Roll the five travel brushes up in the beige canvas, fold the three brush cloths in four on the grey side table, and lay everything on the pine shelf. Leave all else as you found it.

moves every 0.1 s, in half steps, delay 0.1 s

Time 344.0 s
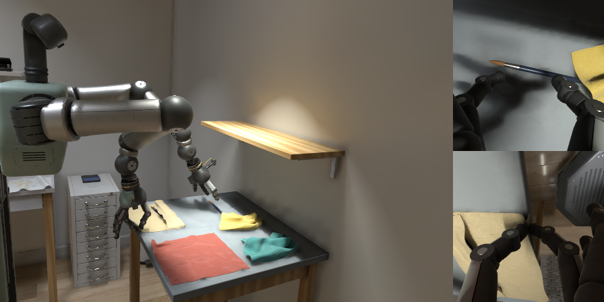C513 R430632517516599507410517460000t500490646i523578645m500507648r477578645e465526470 L494624582547586522551494414060t500540645i523397629m500462647r477397629e409522603

L534528510510514499500e509548489
L521538509506506499500
L513536506501502498500
L507526504
L501514503
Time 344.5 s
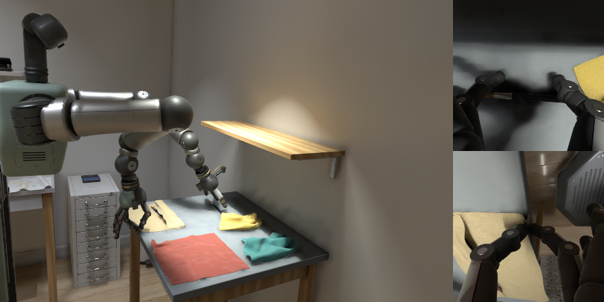C513 R430632517516599507410517460000t500490646i523578645m500507648r477578645e465526470 L503632584550584522541500409060t500540645i523397629m500462647r477397629e412532599

hold
hold
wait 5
L496498499
L491498499
L488498497
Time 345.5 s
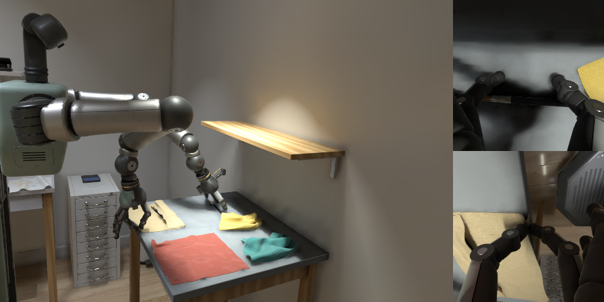C513 R430632517516599507410517460000t500490646i523578645m500507648r477578645e465526470 L503634584550584522541500409060t500540645i523397629m500462647r477397629e412533599

L486498496
L488498497
L489498495
L487500494
L487498494
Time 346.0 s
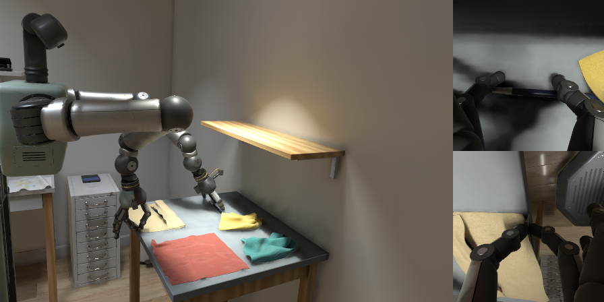C513 R430632517516599507410517460000t500490646i523578645m500507648r477578645e465526470 L501634583550584522541500409060t500540645i523397629m500462647r477397629e412532601

L488498497
L488498497499500502500
L486498496
L487498494
L487500494
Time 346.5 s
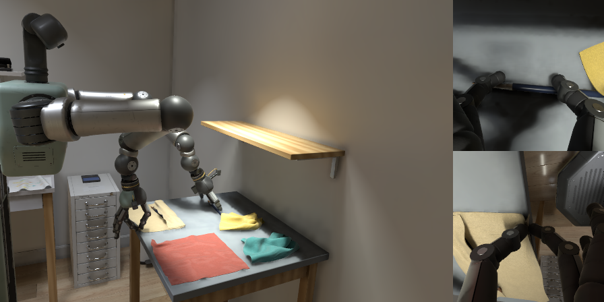C513 R430632517516599507410517460000t500490646i523578645m500507648r477578645e465526470 L498634582549584522541500409060t500540645i523397629m500462647r477397629e411531602

L489498495
L489498495
L486498496
L486498496499500502500
L489498495
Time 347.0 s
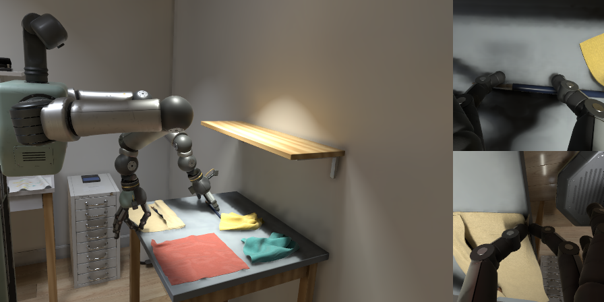C513 R430632517516599507410517460000t500490646i523578645m500507648r477578645e465526470 L495635581549584522541500409060t500540645i523397629m500462647r477397629e411531603

L489498495
L487498494
L487498494
L487498494
L488498497
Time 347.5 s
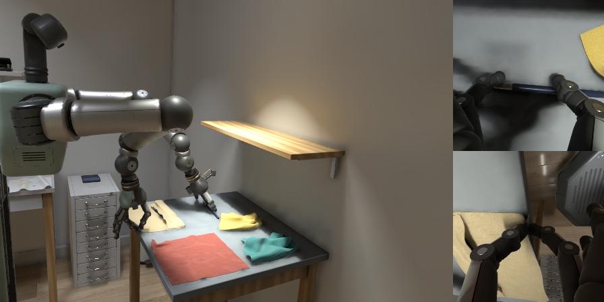C513 R430632517516599507410517460000t500490646i523578645m500507648r477578645e465526470 L492635579548585522541500409060t500540645i523397629m500462647r477397629e410530604

L488498497499500502500
L489498495
L489498495
L486498496
L486498496
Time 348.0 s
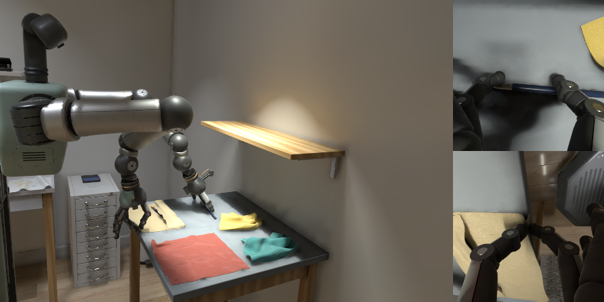C513 R430632517516599507410517460000t500490646i523578645m500507648r477578645e465526470 L489635578548585521541500409060t500540645i523397629m500462647r477397629e410530604

L489498495
L489498495499500502500
L488498497
L486498496
L487498494
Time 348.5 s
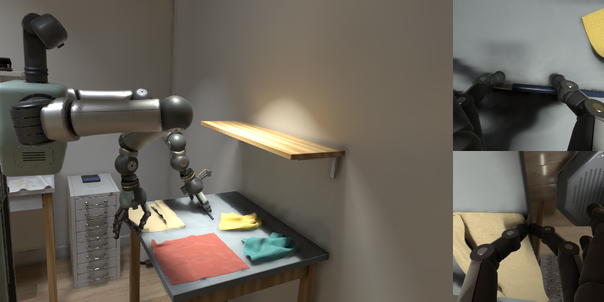C513 R430632517516599507410517460000t500490646i523578645m500507648r477578645e465526470 L486634577547586521541500409060t500540645i523397629m500462647r477397629e409529605

L487498494
L489498495
L489498495
L487498494499500502500
L487498494
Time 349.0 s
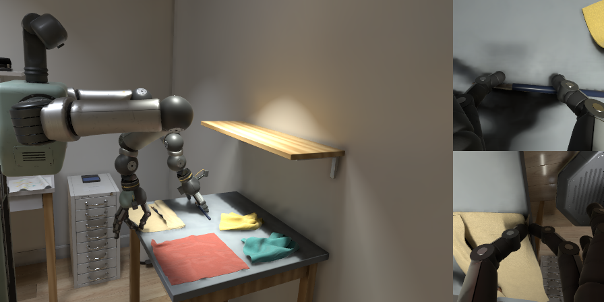C513 R430632517516599507410517460000t500490646i523578645m500507648r477578645e465526470 L484634576547586521541500409060t500540645i523397629m500462647r477397629e409529606

L488500497
L486500496
L486498496
L487498494
L489498495499500502500
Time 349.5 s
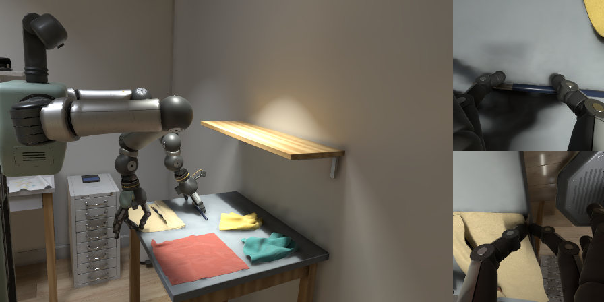C513 R430632517516599507410517460000t500490646i523578645m500507648r477578645e465526470 L481634575546586520541500409060t500540645i523397629m500462647r477397629e409528606

L489498495
L491498496
L492498497
hold
hold
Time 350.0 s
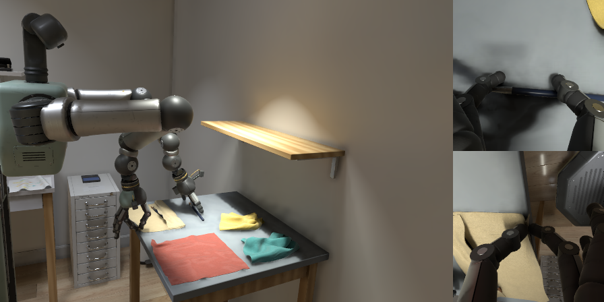C513 R430632517516599507410517460000t500490646i523578645m500507648r477578645e465526470 L479634573546587520541500409060t500540645i523397629m500462647r477397629e408528607

hold
hold
hold
hold
hold
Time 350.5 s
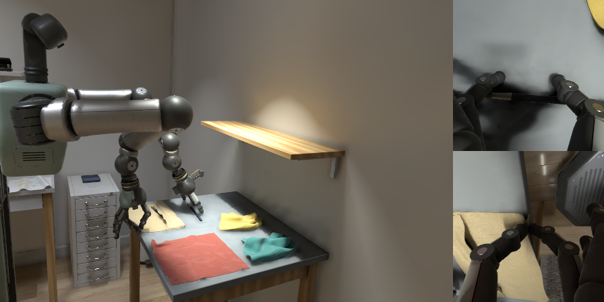C513 R430632517516599507410517460000t500490646i523578645m500507648r477578645e465526470 L479634574546587520541500409060t500540645i523397629m500462647r477397629e408528607

hold
hold
L498480496499496502500t500498500m500502500
L497464493495490504500t500495500m500506500
L497466493492484504500t500491500m500509500
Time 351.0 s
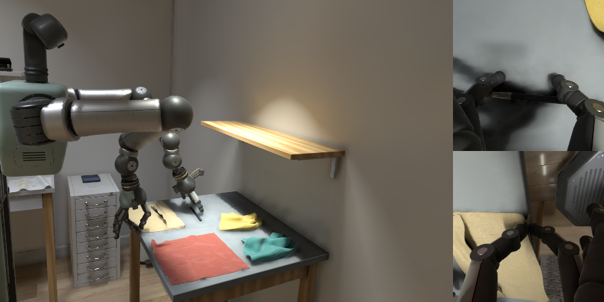C513 R430632518516599507410517460000t500490646i523578645m500507648r477578645e465526470 L479632573545587520543499410059t500539645i523397629m500463647r477397629e408527607

L496476495489480505500t500489500m500511500
L498486496488478504500t500488500m500512500
L498492496489474502500t500496499i500501501m500505499
L495496497491474503500t500488497i500504504m500518495r500503502
L496494495489476502500t500498500i500501500m500501500r500501500
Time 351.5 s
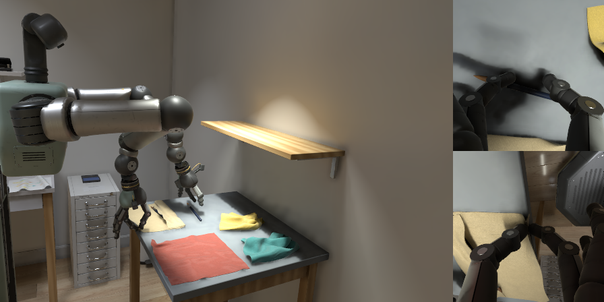C513 R430632518516599507410517460000t500490646i523578645m500507648r477578645e465526470 L478628572537591520561493421034t500528645i523398629m500476646r477397629e409526606

L498494496489476502500t500497500m500504500
L498496496491476503500t500489497i500502501m500513496r500502502
L496496495489476505500t500500501i500498498m500500501r500498499
L496494495488476504500t500501501i500499500m500495502
L496494495489476502500
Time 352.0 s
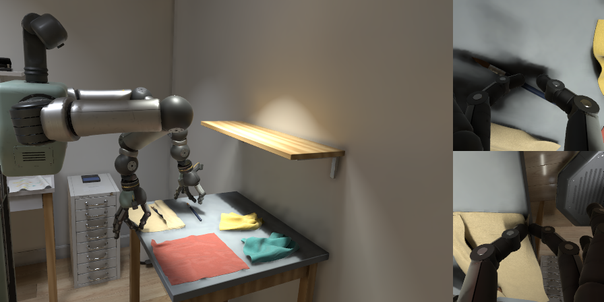C513 R430632517516599507410517460000t500490646i523578645m500507648r477578645e465526470 L477627571529594518577488438016t500520644i523399630m500487644r477398630e409528605

L495496497489476502500i500499499
L496496495489476502500
L498496496491476503500m500499500
L496494495491476503500
L495494497489476502500
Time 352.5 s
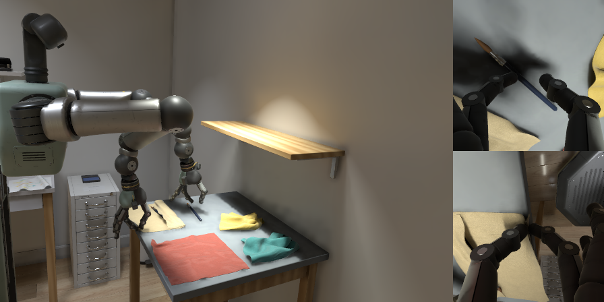C513 R430632517516599507410517460000t500490646i523578645m500507648r477578645e465526470 L477626569523596515590485459028t500523645i523398629m500478647r477397629e410530605

L497494498489474502500
L497496498489474505500
L496496495491476503500
L496496495489476502500
L497498498491476503500e502504497
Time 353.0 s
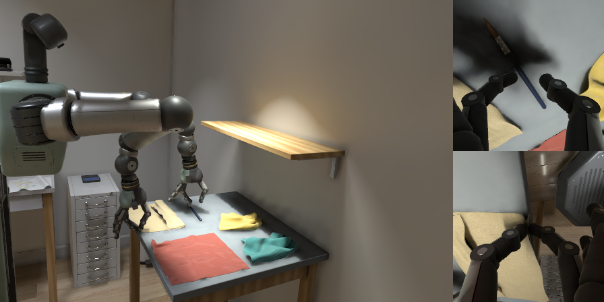C513 R430632517516599507410517460000t500490646i523578645m500507648r477578645e465526470 L476625568517598510597485482028t500524645i523398629m500478647r477397629e410532605

L497500498491476506500e507494483
L498502496493476507500e510486478
L499502497495474508500e511492476
L502500497496474507500e511486472
L498508496496476507500
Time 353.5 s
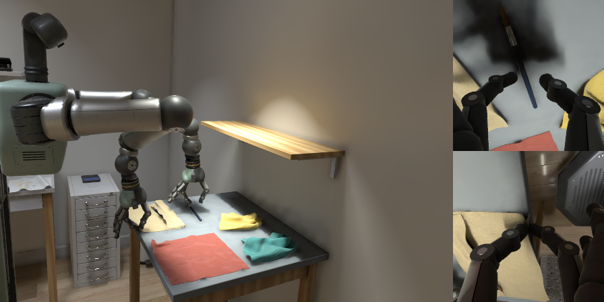C513 R430632517516599507410517460000t500490646i523578645m500507648r477578645e465525470 L476626567509599506599491507028t500524645i523398629m500478647r477397629e411530601

L499502497493476507500e509496475
L498502499493474507500
L498502499496474507500
L497506498496476507500
L498514499496480507500
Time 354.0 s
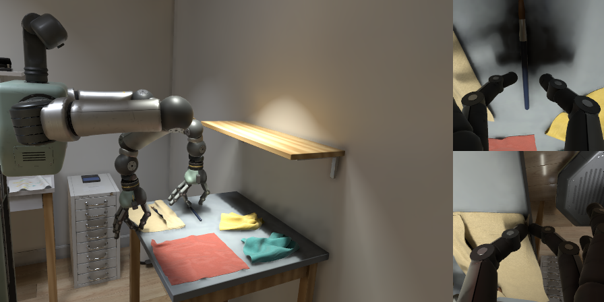C513 R430632517516599507410517460000t500490646i523578645m500507648r477578645e465526470 L476627566501600502595498530028t500524645i523398629m500478647r477397629e413530596

L498524499497486505500
L497528498
L496526499
L497514501
hold
